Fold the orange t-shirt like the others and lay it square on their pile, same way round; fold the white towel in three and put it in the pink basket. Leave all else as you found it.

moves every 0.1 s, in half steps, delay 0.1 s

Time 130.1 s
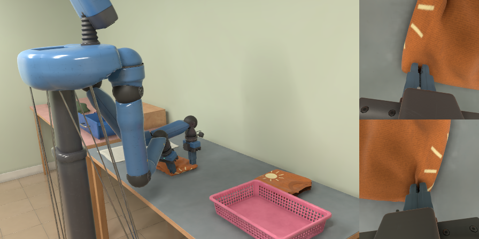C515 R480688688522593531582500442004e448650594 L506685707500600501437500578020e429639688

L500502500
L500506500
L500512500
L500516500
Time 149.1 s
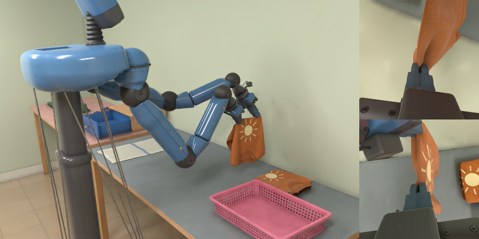C515 R568618660538572558567521429004e501635596 L593618680554583515444522580004e486589665

B503444500
B503441500
B504440500
B504440500
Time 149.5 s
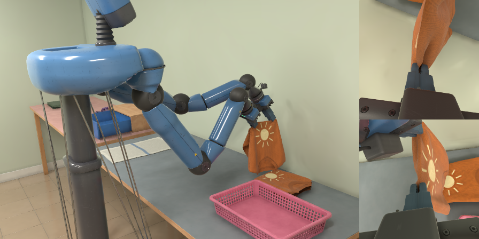C515 R582618640538572558567521429004e517635575 L608618660554583515444522580004e501589644

B503441499
B503443500
B503447500
B503452500
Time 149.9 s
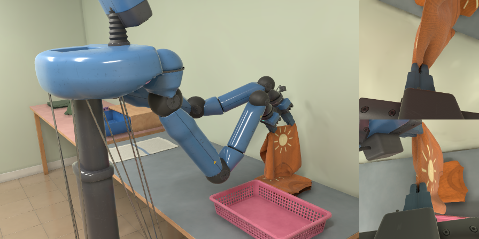C515 R596618621538572558567522429004e528635560 L622618641553583515444522580004e513589629

B502458499
B502465500
B501472500
B501481500
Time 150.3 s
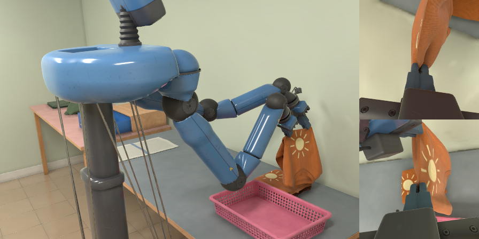C515 R609618604538572558567522429004e541635542 L634618624553583515444522580004e526589611

B501490500
hold
hold
hold
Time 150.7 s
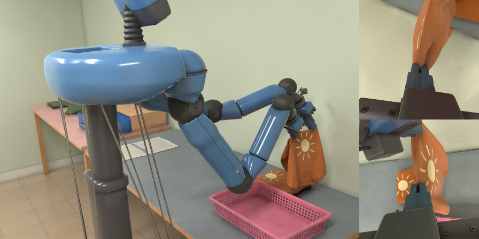C515 R611618601538572558567522429004e542635540 L636618621554583515444522580004e527589609

hold
hold
hold
hold
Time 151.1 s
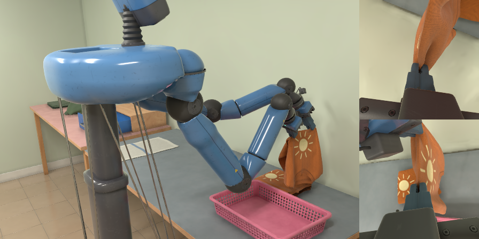C515 R610618602538572558567521429004e542635540 L636618622554583515444522580004e527589609

hold
hold
hold
hold
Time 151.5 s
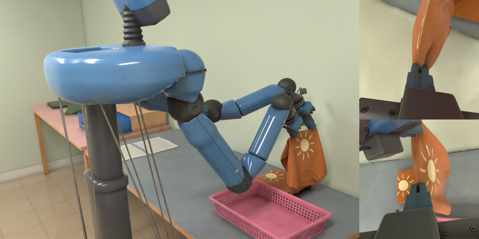C515 R610618601538572558567521429004e542635540 L636618621554583515444522580004e527589609

hold
hold
hold
hold
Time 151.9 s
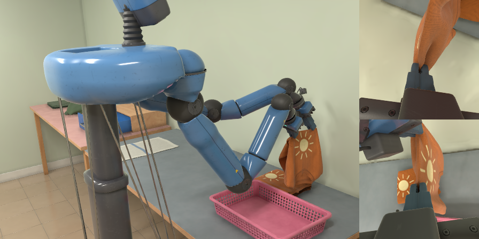C515 R610618601538572558567522429004e542635540 L636618621554583515444522580004e527589609

hold
hold
hold
hold
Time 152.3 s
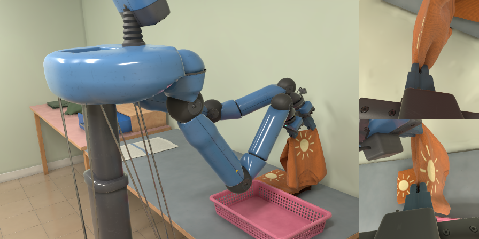C515 R610618601538572558567521429004e542635540 L636618621554583515444522580004e527589609

hold
hold
hold
hold
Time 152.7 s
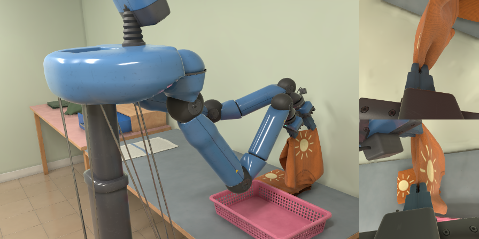C515 R610618601538572558567521429004e542635540 L636618621554583515444522580004e527589609

hold
hold
hold
hold
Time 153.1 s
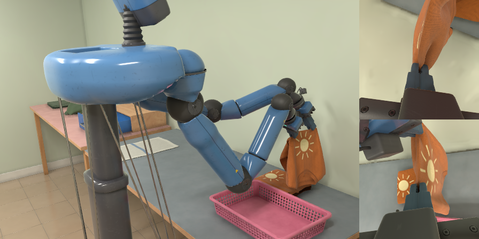C515 R610618601538572558567521429004e542635540 L636618621554583515444522580004e527589609

hold
hold
hold
hold
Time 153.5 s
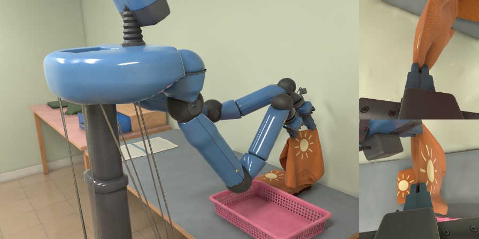C515 R610618601538572558567521429004e542635540 L636618621554583515444522580004e527589609

R502500497 L502498497
R507500493 L506500494499500497500
R512500491501500498500 L512500491499500494500
R513500489 L513500489499500494500
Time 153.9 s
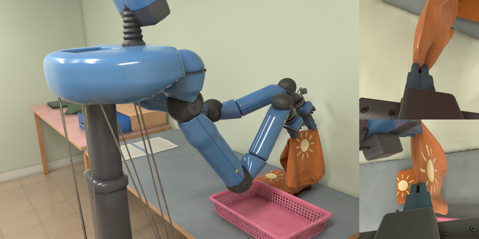C515 R612618601538572558567521429004e543635539 L637618621555583514444523580004e528588609

R516500486499500497500 L516500486500500493500
R518502485 L518502485500500493500
R519506484499500497500 L520504486499500490500
R519508484 L520506486497500489500
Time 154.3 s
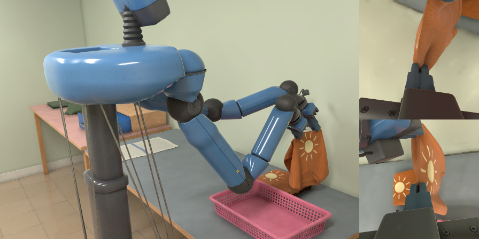C515 R615618598540571558568520429004e544635538 L641619618559580514445526579004e528587607

R519510484502500497500 L517514484497500489500
R519512484500500496500 L517512484497500489500
R517518484 L516518486499500490500
R514520485499500497500 L513522487500502493500
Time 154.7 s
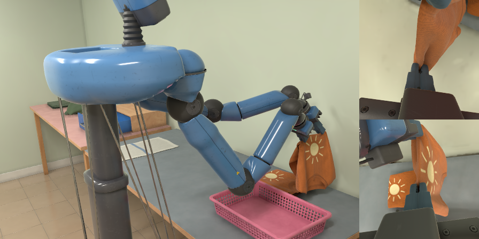C515 R620621594541570558568519429004e544636535 L645622615565575513448532579004e528588606

R511528486498500496500 L510532487
R509532489497502498500 L508534491499500497500
R504534493496502500500 L501532498
R498534499497500501500 L494532506499500502500
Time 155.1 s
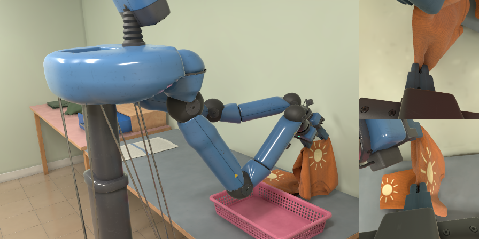C515 R622628592542571557568516429004e541638533 L647629612567573512449534579004e528588605

R489532510498500503500 L489530514500500504500
R484528518498500503500 L483526520
R480524521495500504500 L480522521500500504500
R479520522495500504500 L480518521500500507500
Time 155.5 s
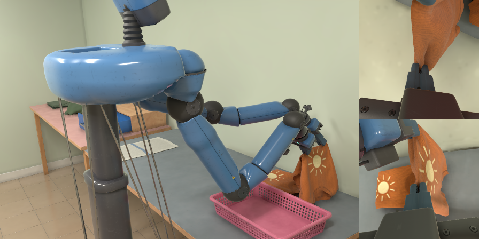C515 R621634593541572556568516429004e539639533 L645634615565575512448533579004e527591606

R478516524497498505500 L481514523500500507500
R478514524497498505500 L479514527500500507500
R477512526497500505500 L477512526500500507500
R476510528496500507500 L477512526500498507500
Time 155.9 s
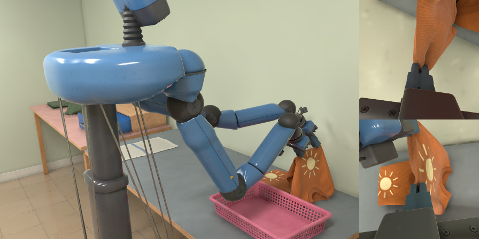C515 R616638599538575554568517429004e537640535 L641638620561578512446530579004e525595609

R476510528496498507500 L476510528499498506500
R477512526497498505500 L476512528498500508500
R477514526497498505500 L480514525499500509500
R478514524497500505500 L481514523500500507500
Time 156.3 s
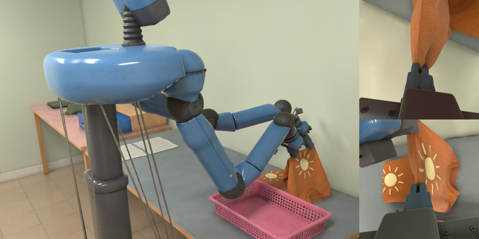C515 R611641605534578552568518429004e536639538 L636641626557581512444528578004e523599612

R480514525495500504500 L478516524499500506500
R478516524495500504500 L478518524499500506500
R478516524497500505500 L481516523499500506500
R482516522497500505500 L482516522499500506500
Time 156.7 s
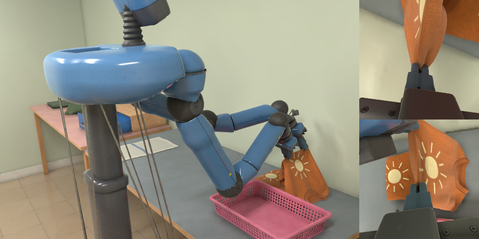C515 R606645611531582549567518428004e534639541 L631645632552585511443525578004e521602615

R483516520498498503500 L484516518501500506500
R485514517496498502500 L485514517500500504500
R486512515496500502500 L486512515500500504500
R487510513498500503500 L487510513500500504500
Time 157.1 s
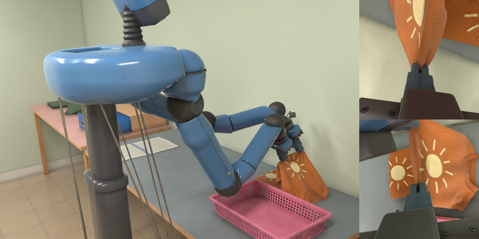C515 R603648615528584547567518428004e533639543 L627649636549587510442523578004e520603617

R489510510 L490510513
R492508509499500502500 L492508509499500502500
R493508507 L494506506501500503500
R494504506 L495504504
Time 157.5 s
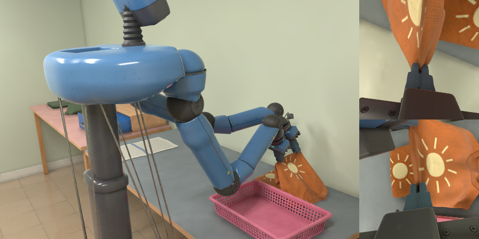C515 R600651618527585546567518428004e532639543 L625651638547588510441522578004e519604619

R496502502
hold
R500500500499500502500
hold
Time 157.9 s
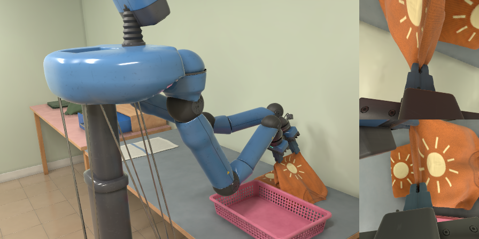C515 R600651618527585546567518428004e532639544 L625651639546588511441521578004e519604619

hold
hold
hold
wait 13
R497500501 L496500502499500502500
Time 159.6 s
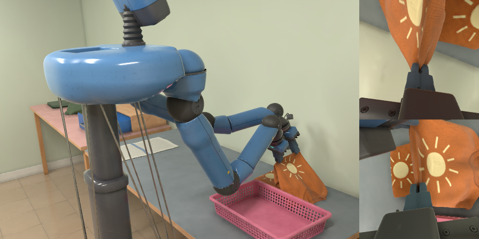C515 R600651618526585546567518428004e532639544 L625651639546588511441521578004e519604619

R495504504 L494502506
R495506509499500502500 L495506509499500502500
R493508512498500503500 L493508512499500502500
R489510514496498502500 L491510515498500503500
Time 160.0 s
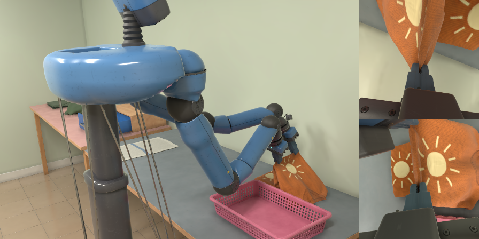C515 R599652619526585545566518428004e532639544 L624652640545589510441521578004e519604619

R488512516495498504500 L488514516
R487514518497500505500 L487514518498500503500
R486516519497500505500 L486518519499500506500
R485518521497500505500 L485518521499500506500
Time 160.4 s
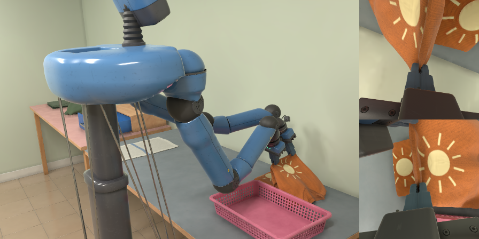C515 R596656624522588543566518428004e532638547 L621656644542591508440520578004e519604622

R485518521497500505500 L485518521497500505500
R484518518497498505500 L483518520497500505500
R484518518494498506500 L484518518
R484520518494500506500 L484520518498500503500
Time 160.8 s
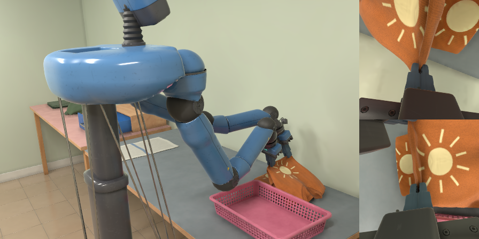C515 R593660628518590540566519427004e532636550 L618660649539592507440520577004e518605625

R484520518497500505500 L484520518
R484520518497498505500 L484518518499500502500
R484518518497498505500 L484520518497500501500
R484520518497500505500 L486520519496500502500
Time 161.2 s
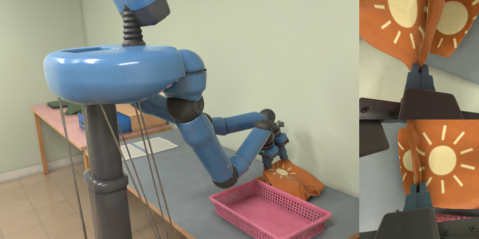C515 R590665632514592537566519427004e532635552 L614665653537593505440520577004e516606627

R484520518497500505500 L484522518
R485520517497500505500 L485520517497502501500
R483520516497500505500 L482520517497502501500
R482520517497498505500 L484520518498500503500
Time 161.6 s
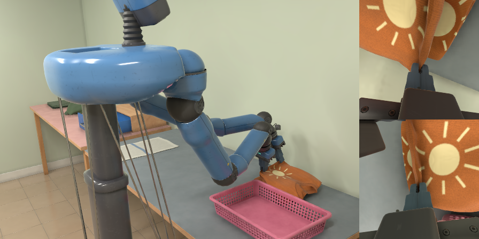C515 R586670636511593535565520427004e532634555 L611670657536593503440521577004e514608630

R484520518497498505500 L485520517
R488518516498500503500 L486518515497500501500
R490516513499500502500 L487518513497500501500
R489514510499500502500 L490514513
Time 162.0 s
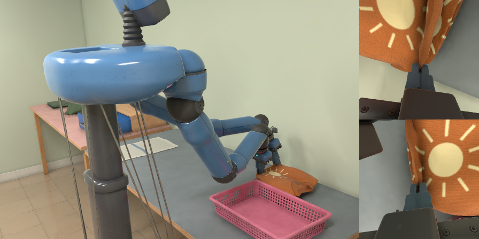C515 R583674640508594533565520427004e532633557 L608674660535594501439522577004e513608632

R490512508499500502500 L492510509499500502500
R493508507499500502500 L493508507
R496506507 L497504505
L496504502
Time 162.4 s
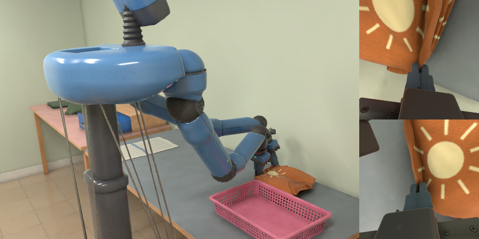C515 R582676641507594532565520427004e532632558 L607676662534594501439522577004e513607633

hold
R498498499
hold
hold
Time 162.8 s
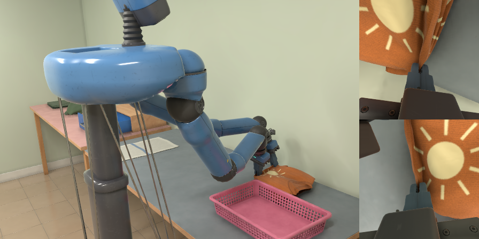C515 R582676641507594532565521427004e531632558 L606676662534594501439521577004e513608633

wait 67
R497492501 L497492501
R496480502 L496482502498500499500
R492468505502500501500 L492468505
R488460504504500500500 L490460505499498497500
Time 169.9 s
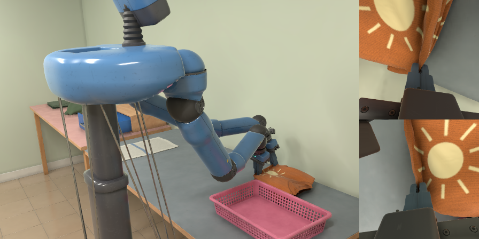C515 R581674642507594532565521427004e531632558 L606674662534594500439522576004e512609633

R486454503504500500500 L486456503
R485454502504500500500 L485454502
R483454501507500500500 L485454502498500499500
R479456499507500500500 L481456500
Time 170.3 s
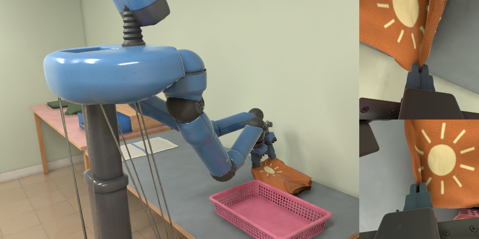C515 R578664643507593536565524428004e530633558 L603664664536593500439523576004e508614633

R478458498507500500500 L478458498498498499500
R475458499510500499500 L476458497
R474462496510500499500 L474462496
R474466493507500500500 L474466493498500499500
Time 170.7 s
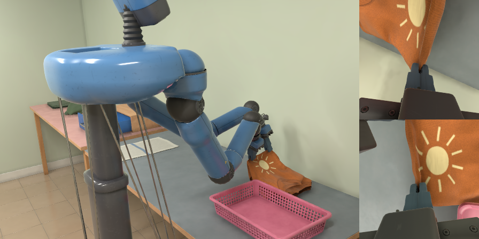C515 R573655642507590542565528429004e528635556 L598655663537593500439525575004e505618632

R479474496504498500500 L478474494
R485482498504498500500 L485484498
L494492499
R498498499 L498498499
